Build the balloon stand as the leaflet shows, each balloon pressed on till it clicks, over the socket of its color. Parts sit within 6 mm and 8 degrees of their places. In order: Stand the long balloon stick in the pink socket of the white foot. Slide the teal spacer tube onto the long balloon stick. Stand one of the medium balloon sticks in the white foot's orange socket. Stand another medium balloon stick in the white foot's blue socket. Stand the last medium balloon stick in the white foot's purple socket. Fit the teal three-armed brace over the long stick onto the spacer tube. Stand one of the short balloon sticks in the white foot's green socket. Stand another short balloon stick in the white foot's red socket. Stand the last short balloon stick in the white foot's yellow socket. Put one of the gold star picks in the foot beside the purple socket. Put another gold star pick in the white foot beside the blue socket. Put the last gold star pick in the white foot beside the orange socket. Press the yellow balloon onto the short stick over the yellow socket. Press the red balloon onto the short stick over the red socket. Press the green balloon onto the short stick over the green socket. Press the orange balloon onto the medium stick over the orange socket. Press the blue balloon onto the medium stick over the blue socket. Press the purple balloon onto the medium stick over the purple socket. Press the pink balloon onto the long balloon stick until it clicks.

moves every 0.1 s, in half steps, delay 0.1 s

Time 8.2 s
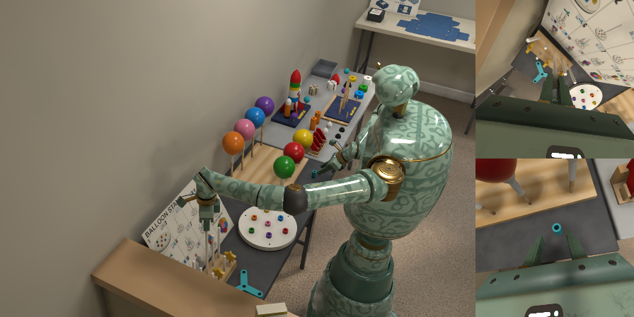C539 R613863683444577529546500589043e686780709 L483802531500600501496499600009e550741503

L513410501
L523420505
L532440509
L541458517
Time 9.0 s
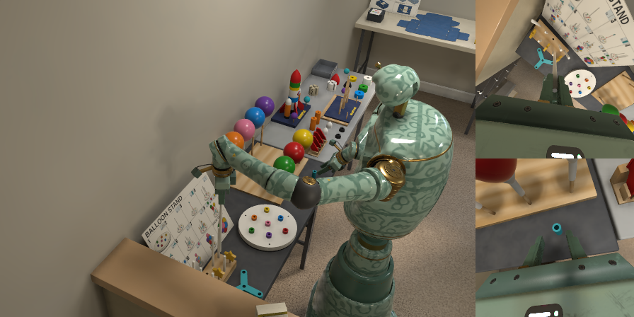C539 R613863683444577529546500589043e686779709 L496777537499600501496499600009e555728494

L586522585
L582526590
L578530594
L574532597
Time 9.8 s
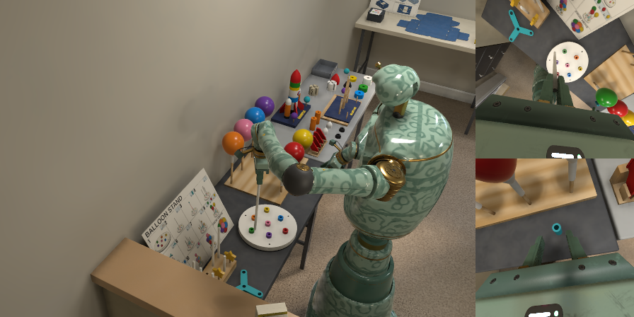C539 R613863683444577529546500589043e686779709 L531789577500600500496500600009e551725508

L557540586500500500500
L544532568
L532522546
L516512524
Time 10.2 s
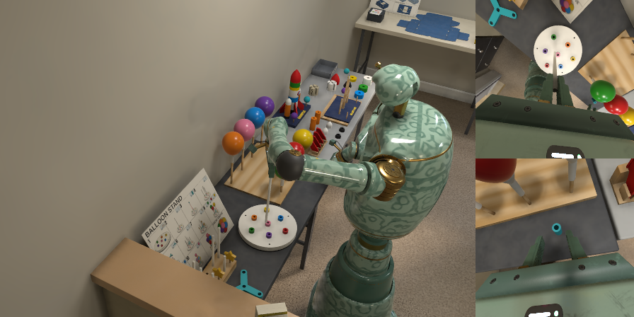C539 R613863683444577529546500589043e686780709 L543797595500600499496501600009e548727525

hold
L502500501
hold
L501502498
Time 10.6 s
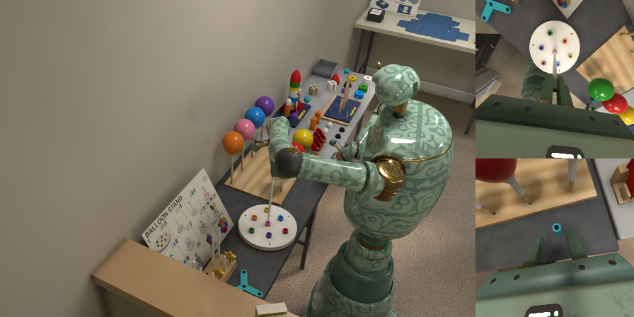C539 R613863683444577529546500589043e686779709 L545799598500600500496500600009e547728528

L501510498
L500520496503502499500
L499522497
L501518498500500500500
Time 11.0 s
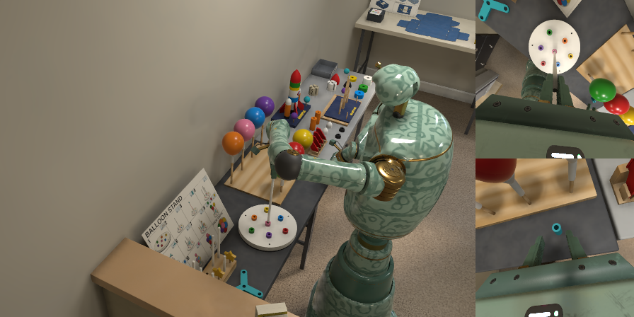C539 R613863683444577529546500589043e686779709 L545802598500600501497499600009e547729527

L502512501
hold
hold
hold
R493514507502502501500 L501516498
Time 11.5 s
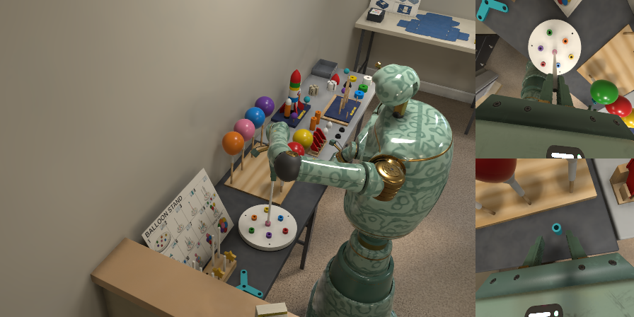C539 R613863683444577529546500589043e686779709 L545804598500600501496499600009e547731528

R483530515504502500500 L501532498
R477536518 L500534500
R476536516501500498500 L500526500
R481530512 L501514498
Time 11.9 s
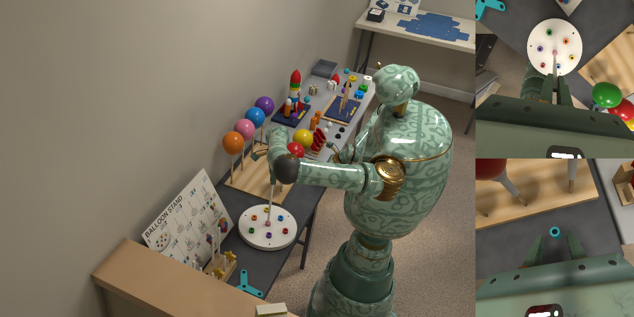C539 R610868685444577531547499588043e685784707 L545808598500600501496499600009e546734528

R486520508 L501504498500500500513
R492510505
hold
hold
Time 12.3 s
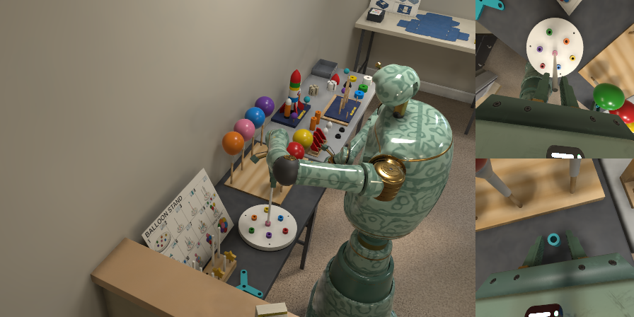C539 R606874688444577531547498588043e683787705 L545811598500600501496499600022e546736528

R501498498502500501460
R501498498502500501460
R500500500500500500469
hold
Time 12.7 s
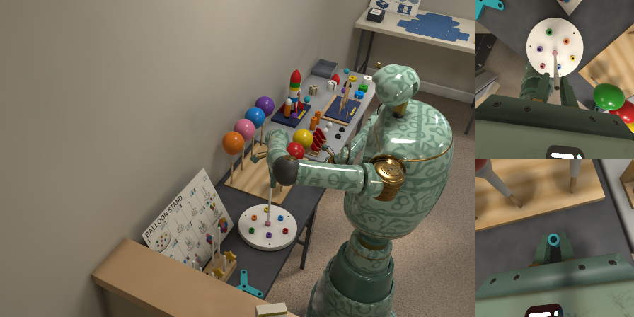C539 R606874688444577532547498588019e683788705 L545811598500600501496499600022e546736528

L500494500
L500474500
L500452500
L498448499
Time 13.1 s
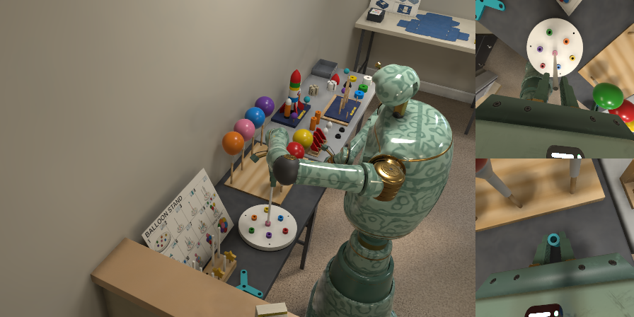C539 R606874688444577532547498588019e683787705 L545809598500600501497499600022e546734528

L494454494
L482468484500496500500
R501496498 L468484472500492500503
R499478497 L449500453500490500500
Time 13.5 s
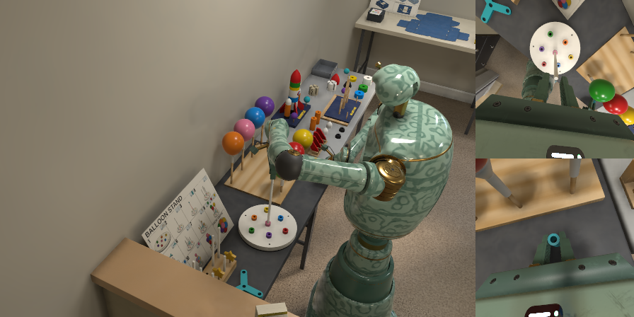C539 R606874688444577532547498588019e683787705 L543799596500600501495499600022e547728525

R497460493 L431512437500486500500
R490458479500498500500e494488510 L423522427500484500500
R479462458500494500500e487504501 L420528425500484500503
R467462432500488500500e481526488 L418532424500484500500
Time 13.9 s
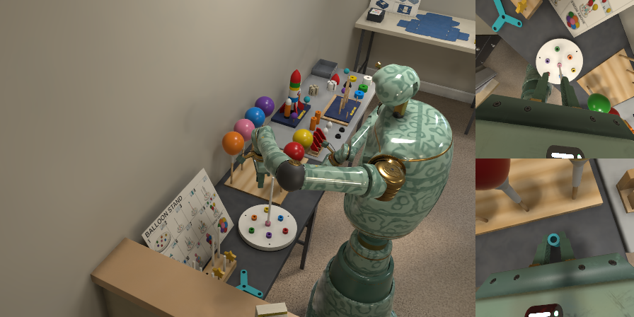C539 R605867686444577531546498589019e683785707 L529801583500600501485499599025e548731515

R454458412500486500500e475544477 L419534422499484502500
R450454404500484500500e465554469 L421538423499484502500
R447452400502480501500e459556464 L421540426499486502500
R445448404501480503500e452554460 L427542432499486502500
